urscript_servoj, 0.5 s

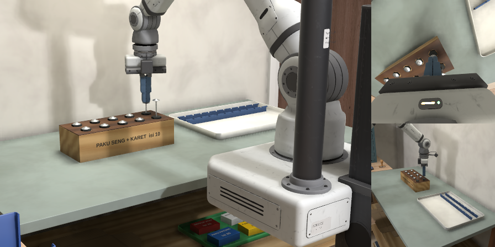R joints -4 39 92 0 49 31, 641 40 122, 1 -1 -100, -44 -90 0, 0. Torso joints 574. Base. Camera -813 948 506, 78 -56 -26, -58 -81 0
servoj([-0.0702, 0.6725, 1.6044, -0.0084, 0.8551, 0.5353])
rq_move(255)
set_torso([0.574])
set_base([0.000, 0.000, 0.0000])

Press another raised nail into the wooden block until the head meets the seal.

servoj([-0.0688, 0.7313, 1.6014, -0.0027, 0.8177, 0.5300])
rq_move(243)
set_torso([0.572])
